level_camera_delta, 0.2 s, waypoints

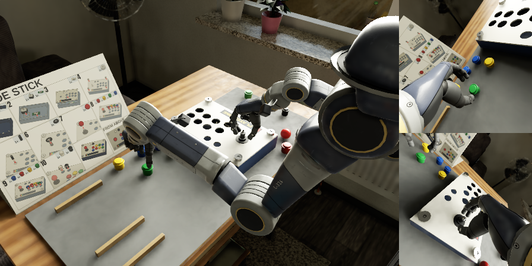R 146 626 797, -4 100 1, -80 -4 60, 30, tips 15 24 124, 23 69 125, 6 69 125, -10 41 65, -21 39 59. L -138 639 699, 0 100 1, 32 1 -95, 45, tips 15 -17 124, 24 -77 125, 7 -77 125, -10 -40 66, -22 -39 59. Base. Camera 715, 1 62 78, 100 -2 0

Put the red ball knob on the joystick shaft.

R506473503500495500514t500492500i500507500m500508500r500499501l501500499 L500500500500500500499t500500500i500500500m500500500r500500500l500500499 B500500500
